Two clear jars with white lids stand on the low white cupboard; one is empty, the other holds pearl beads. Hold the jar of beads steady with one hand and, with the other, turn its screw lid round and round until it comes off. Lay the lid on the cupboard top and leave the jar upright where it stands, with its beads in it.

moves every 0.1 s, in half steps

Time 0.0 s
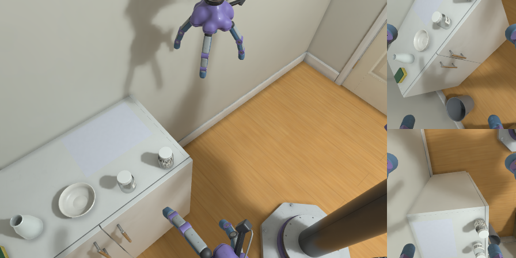C558 R515658433500600500478500402195t500390679i609500679m500609679r391500679 L498665276452573549579512560196t500610679i610500679m500390679r390500679

Rt500501500i499500500m500499500r501500500 Lt500499500i499500500m500501500r501500500
R500504494496498502500t500512500i488500500m500488500r512500500 L500502506502502499500t500488500i488500500m500512500r512500500
R498514484493496503500 L500506515506506500500i488500500m500512500r512500500
R495524467485492506500t500510499i489500499m500489499r511500499 L501510528511510500500t500490500i489500500m500511500r511500500
R491532452478488509500t500506499i490500499m500490499r510500499 L503514538517514499500t500494500i489500500m500511500r511500500
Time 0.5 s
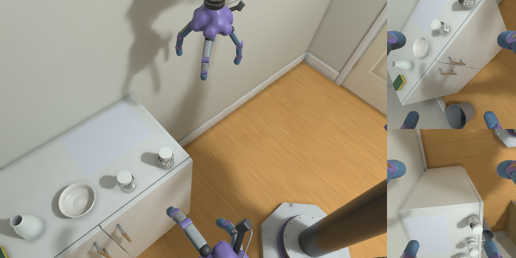C558 R514661427497600492483492402173t500403679i596500679m500596679r404500679 L498667280455570555582508556174t500597679i596500679m500404679r404500679

R488536440471486514500t500505500i489500500m500489500r511500500 L505516550523520499500t500495500i489500500m500511500r511500500
R486536430467488516500t500506500i488500500m500488500r512500500 L508518555528522499500t500495500i489500500m500511500r511500500
R485528426465488519500t500507500i487500500m500487500r513500500 L510516556530522500500t500493500i489500500m500511500r511500500
R483522427465490519500t500508500i488500500m500488500r512500500 L512512556535520501500t500492500i489500500m500511500r511500500
R481514428465494521500t500508500i488500500m500488500r512500500 L512508551535518501500t500492500i489500500m500511500r511500500
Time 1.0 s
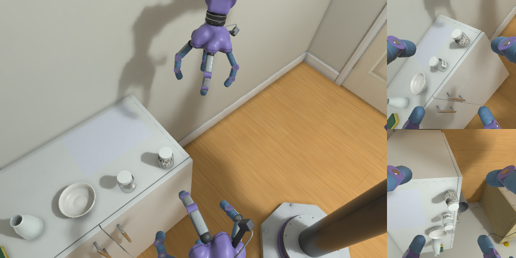C558 R510669408485592463497463407143t500414679i577500679m500577679r423500679 L501670296468552579591495540146t500586679i579500679m500421679r421500679

R479508429466496523500t500509500i488500500m500488500r512500500 L510504546537518500500t500492500i489500500m500511500r511500500
R477502434464498523500t500509500i488500500m500488500r512500500 L510498541537516500500t500491500i488500500m500512500r512500500
R477498438463500522500t500510500i488500500m500488500r512500500 L511496537537514500500t500491500i495500500m500505500r505500500
R479498444463504520500t500510500i488500500m500488500r512500500 L510494529539510499500t500491500i495500500m500505500r505500500
R481500449462508518500t500512500i488500500m500488500r512500500 L509492522539508499500t500491500i496500500m500504500r503500500
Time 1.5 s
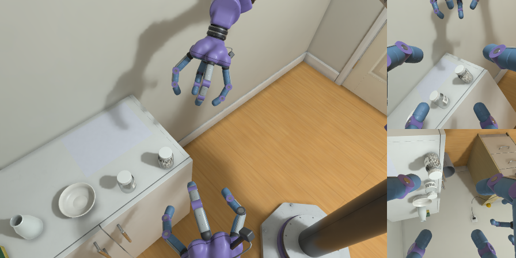C558 R504668391470572438506436423111t500429679i560500679m500560679r440500679 L504668306478522595595484525121t500573679i568500679m500432679r432500679

R489510457464510513500t500512500i488500500m500488500r512500500 L507492517539506499500t500500499i498500500m500502500r502500500
R497522462466510506500t500512500i489500500m500489500r511500500 L504490509540504497500t500494499i487500498m500513498r513500498
R503528466466510501500t500512500i495500500m500495500r505500500 L501490502540502497500t500495500i499500500m500501500r501500500
R507528469467510498500t500512500i496500500m500496500r504500500 L498490496540500497500t500495500r499500500
R499516470468510502500t500501500 L496492491540498497500t500498501
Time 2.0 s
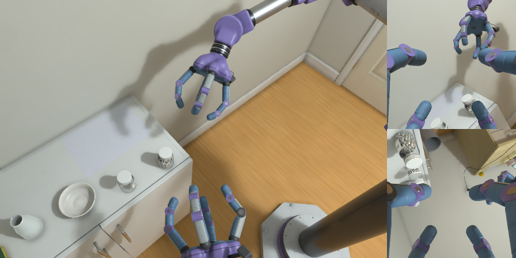C558 R504673381462550422502416446080t500448679i548500679m500548679r452500679 L504664307481488597595474516109t500566679i563500679m500437679r436500679

R487498469469514508500t500505498i488500497m500488497r512500497 L494492485540496497500t500499500
R475482471471518514500t500505500i499500500m500499500r501500500 L491494478537494496500
R469474476472520516500t500510498i490500497m500490497r510500497 L489498472537492496500
R465468482474522515500t500502501i505500501m500505501r495500501 L486502467538490493500
R460466493476524516500t500500501 L482504462537488491500
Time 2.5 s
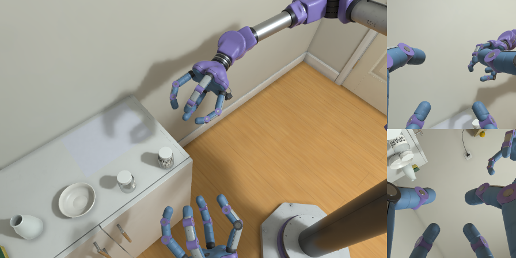C558 R496666375444524421506405468068t500454678i542500677m500542677r458500677 L501662300473457586593465511110t500565679i564500679m500436679r435500679

R460464501478526515500 L482508456536486492500
R456466509480528515500i503500501m500503501r497500501 L482514451536484492500
R455472521485532515500 L483518453531486492500
R453480532491534515500 L485518459527486491500
R455488544499534513500 L489514468521488493500
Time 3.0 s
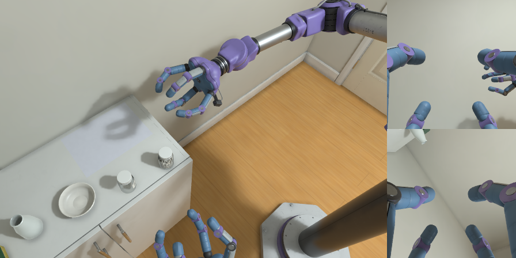C558 R484658381422505437511403478074t500453679i547500679m500547679r453500679 L496665287460438567589455512110t500565679i564500679m500436679r435500679

R459492552507534512500 L493512477515492494500
R460494555512534513500 L494506485507496497500
R464490560512534513500
R468490563506536510500
R473490561499540509500
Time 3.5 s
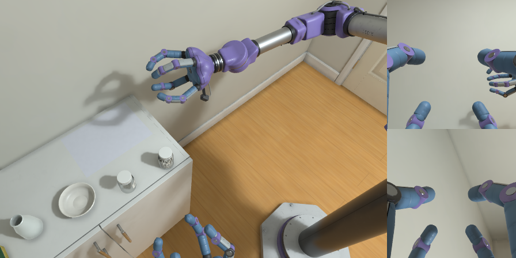C558 R473656397407500464512406467074t500453679i547500679m500547679r453500679 L495666285457436563587453512110t500565679i564500679m500436679r435500679

R480496556493540505500
R485504552487538501500
R487512548483538496500
R490522545482536492500
R494532539482536488500
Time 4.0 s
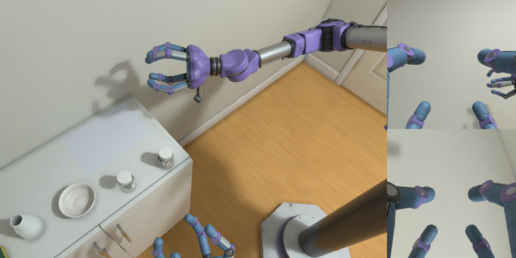C558 R469659411400501497500403477074t500453679i547500679m500547679r453500679 L495666285457436563587453512110t500565679i564500679m500436679r435500679

R499538535483534485500
R502546525483532481500
R506552519484530476500
R508558510484526472500
R511560500485522469500
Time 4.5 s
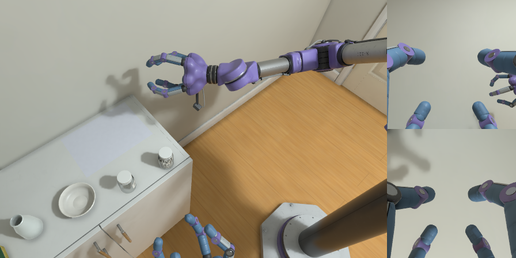C558 R471673418405522521476403494074t500453679i547500679m500547679r453500679 L495666285457436563587453512110t500565679i564500679m500436679r435500679

R514562486484518467500
R515564472486514465500
R518562460487510464500
R520558449487504462500
R521552435487498462500
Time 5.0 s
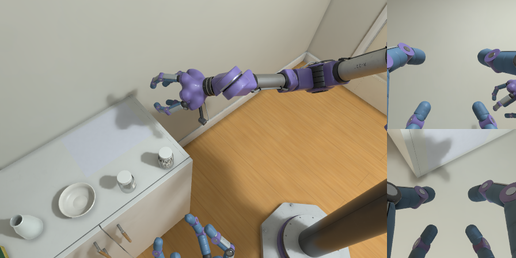C558 R476690408419554524447416509074t500453679i547500679m500547679r453500679 L495666285457436563587453512110t500565679i564500679m500436679r435500679

R519546425489494461500
R520536418489490463500
R522528411489484463500
R523518408493480466500
R521510405493476468500
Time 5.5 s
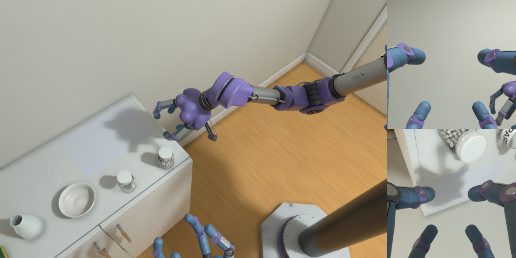C558 R483699384438578509422437505074t500453679i547500679m500547679r453500679 L495666285457436563587453512110t500565679i564500679m500436679r435500679

R520500405493474473500
R517494415495474476500
R513492432495478483500
R509490453497482488500
R505494474499490492500
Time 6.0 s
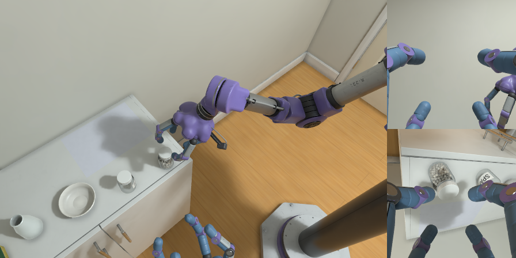C558 R487697366451587495413451491074t500453679i547500679m500547679r453500679 L495666285457436563587453512110t500565679i564500679m500436679r435500679

R503498490498496496500
hold
hold
hold
R492508501500502494500t500501500i499500500m500499500r501500500
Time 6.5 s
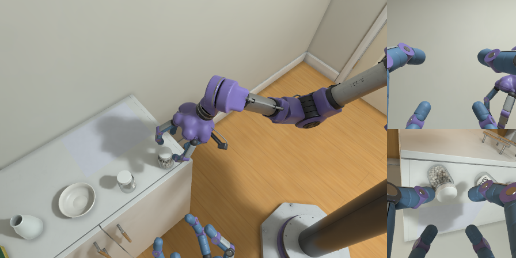C558 R487697365452588494413452490074t500453679i547500679m500547679r453500679 L495666285457436563587453512110t500565679i564500679m500436679r435500679

R484516502501502487500t500504499i495500499m500494499r505500499
R474524504502502480500t500503500i497500500m500497500r503500500
R470530506504502472500t500504499i495500499m500495499r505500499
R469530504503502466500t500499500i501500500m500501500r499500500
R472526501504502462500t500503499i495500499m500495499r505500499
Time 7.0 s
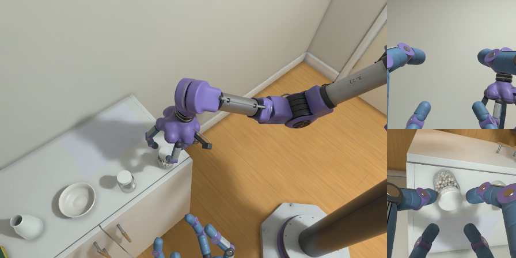C558 R481705366475597497404475491066t500457678i543500678m500543678r457500678 L495666285457436563587453512110t500565679i564500679m500436679r435500679

R478522500504500462500t500499501i501500501m500501501r499500501
R484520498505498465500t500503499i496500499m500496499r504500499
R490526497504496472500t500501501i500500501m500500501r500500501
R497532497503498481500t500502499i496500499m500496499r504500499
R500536500t500502501i497500501m500497501r503500501
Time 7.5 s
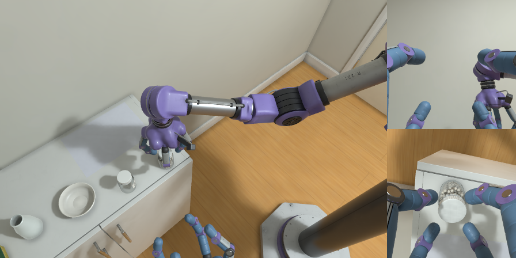C558 R479712366500600500401500489060t500459678i540500678m500539678r460500678 L495666285457436563587453512110t500565679i564500679m500436679r435500679

R500530500t500511501i489500501m500489501r511500501
R500518500t500510501i490500501m500490501r510500501
Rt500512500i488500500m500488500r512500500
Rt500513499i486500499m500501499r514500499
Rt500503498i495500497m500494497r505500497
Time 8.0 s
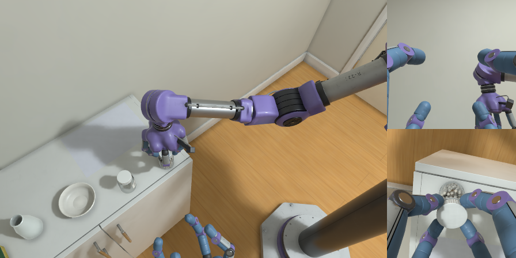C558 R479715366500600500401500489043t500471681i530501681m500534680r469501682 L495666285457436563587453512110t500565679i564500679m500436679r435500679

Rt500505495i490499493m500486493r511500493
Rt500508494i484498490m500479491r517499490
Rm500482492
Ri485500493r516501493
Rm499484493
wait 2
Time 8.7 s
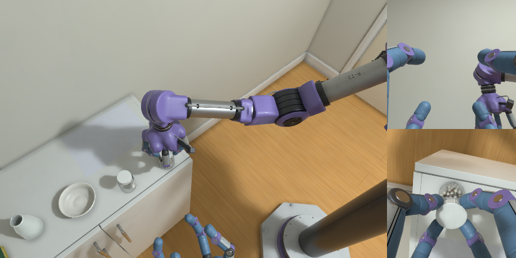C558 R479715366500600500401500489041t500470679i530500679m500531679r470499679 L495666285457436563587453512110t500565679i564500679m500436679r435500679

R500482500
R500466500500502500500
R500450496500512500500
R501446491499524498500
R498448486499532498500
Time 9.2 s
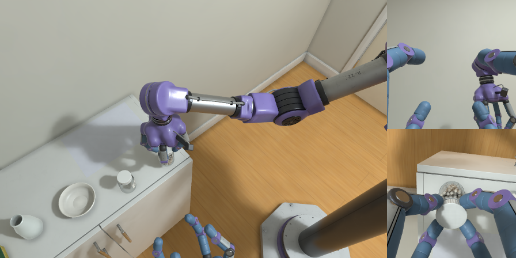C558 R479705365500600500400500501041t500470679i530500679m500531679r470499679 L495666285457436563587453512110t500565679i564500679m500436679r435500679

R496456480497534497500
R494462470494536496500
R493462462491536495500
R492460454489536494500
R490458450489536494500
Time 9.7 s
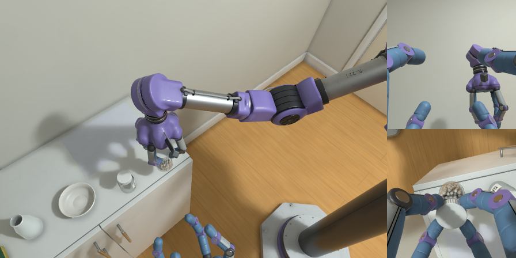C558 R477694355503600492406505534041t500470679i530500679m500531679r470499679 L495666285457436563587453512110t500565679i564500679m500436679r435500679

R490458448488534492500
R492458445487534490500
R494454442487534488500
R495452440487532488500
R496448439488532486500
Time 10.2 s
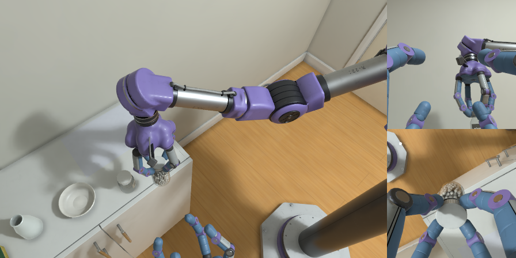C558 R475682339509598480422519559041t500470679i530500679m500531679r470499679 L495666285457436563587453512110t500565679i564500679m500436679r435500679

R498448438488532486500
R500444437489532485500r516502492
R505444438489532483500
R507442439490532480500
R508440441490530480500
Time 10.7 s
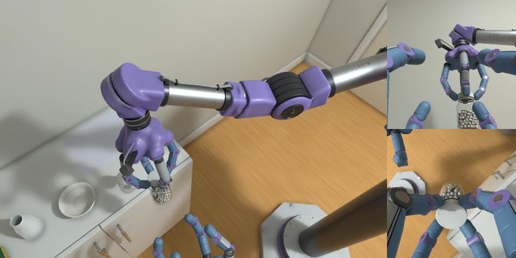C558 R477667322516593467447536576041t500470679i530500679m500531679r470500679 L495666285457436563587453512110t500565679i564500679m500436679r435500679

R510438440492530480500
R512438441493530479500
R515442446493526479500 L494510507
R514448455494522481500 L487520516
R510460468497516486500 L477520533
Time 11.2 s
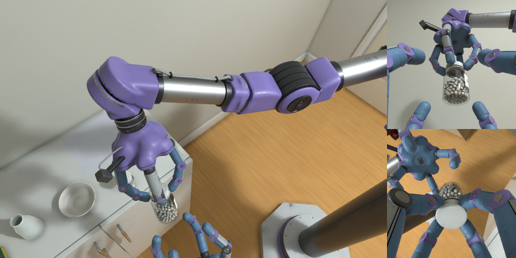C558 R480652308524587458474548584041t500470679i530500679m500531679r470500679 L493669287457436563587453512110t500565679i564500679m500436679r435500679

R509472479498512490500 L469514545t500494500i494500500m500506500r506500500
R504486490 L469494550t500488500i488500500m500512500r512500500
R501496497 L473476544t500488500i488500500m500512500r512500500
L480474530t500488500i487500500m500513500r512500500
L486480519t500488500i487500500m500513500r512500500
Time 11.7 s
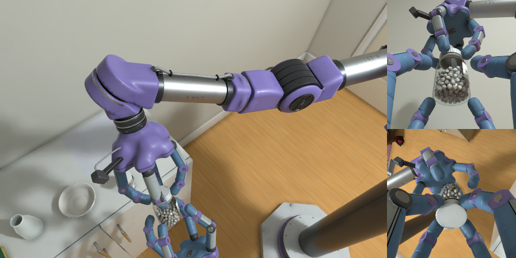C558 R481650306525587456478549585041t500470679i530500679m500531679r470500679 L487666297457435563588453512080t500550679i550500679m500450679r449500679

L493492509t500488500i487500500m500513500r512500500
Lt500488500i487500500m500513500r512500500
Lt500488500i487500500m500513500r512500500
Lt500495500i494500500m500506500r505500500
Lt500500499i499500499m500501499r506500500
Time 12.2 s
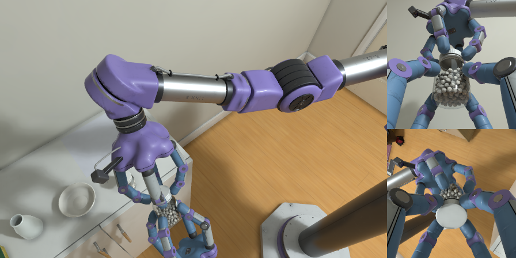C558 R481650306525587456478549584041t500470679i530500679m500531679r470500679 L486665298457436563587453512054t500537679i537500680m500463680r463500680

Rm498484493 Lt500494497i491500496m500510496r507500497
Lt500485494i478500490m500522490r519500491
Lt500477490i468500484m500533484r529500485
Lt500477489i466500482m500534482r531500484
hold
hold
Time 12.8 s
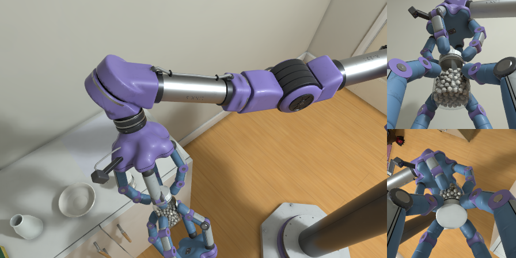C558 R481650306525586456478549584041t500470679i530500679m500531679r470500679 L486665298457435563587453512050t500535678i534500679m500465679r465500678

R500498500496488506500t500515493i478500489m498477488r523502488
R500498500491472515500t500517491i474500486m498473486r526502486
R500498500488454522500r527502485
R500498500484440530500i474498486m500472485
R500498500479426539500t500516492i475495487m503472485r528506485 Lt500477489i467497482m496532483r529502485
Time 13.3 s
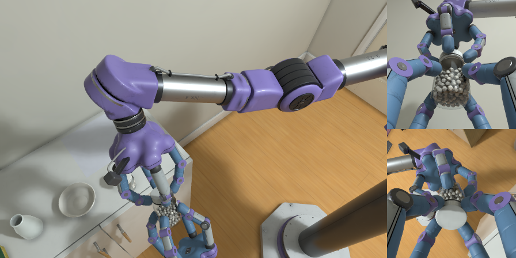C558 R481650306525586456447550569039t500472678i528505678m494531679r469496679 L486665298457435563588454512049t500535679i535504679m504466678r467498678

R500500500476416542500i477492488m507472485r528509485
R499500503475412545500i478488488m511472485r529512485 Li466495482m494532483r529504484
R499498503475412545500
R500498500481434534500
R499498498492468516500i474495486m500472485
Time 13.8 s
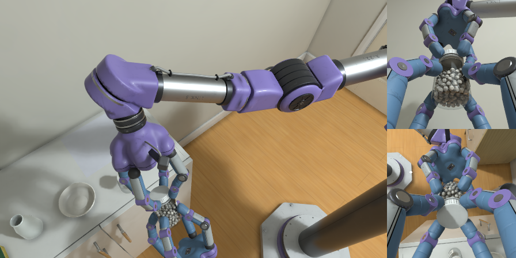C558 R481650306525586456405530504040t500471678i531499679m503531679r471502678 L486665298457435563587453512049t500535679i535503679m503466678r466498678

Ri473497486m497472485r525504486
hold
R500498500500500500500
hold
hold
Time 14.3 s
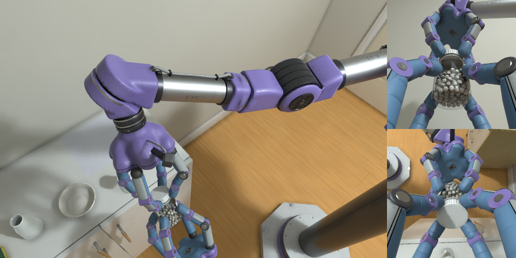C558 R481650306525586456404528500040t500471678i531500679m502531679r471502678 L486665298457435562587453512049t500535679i535503679m503466678r466498678

R499498498496480510500i473498486r525503485
R500498500488458522500t500513494i477498489m497476488r522503488
R500496500482438531500t500511495i479498491m498478490r520504490
R500498500479424539500t500510496i482497492m498481491r517504491
R499496498476416542500t500509496i483497493m499482492r516504492
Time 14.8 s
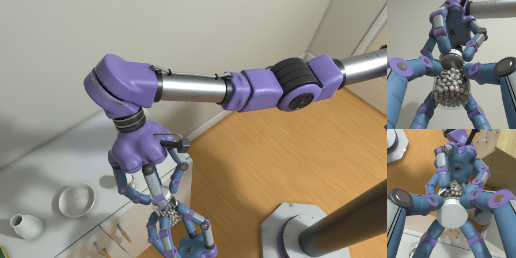C558 R481650306525586456409505458040t500471678i530500679m501531679r470501679 L486665298457435562587453512049t500535679i535503679m503466678r466498678

R500498500474416543500i484498493m499483492
R500496500477416544500t500509496r516505492
R500496500477416544500i485498493r515505492
R499496498477416544500i485498494m499484493r515505493
R498496501476416542500t500509496m499485493 L498502501
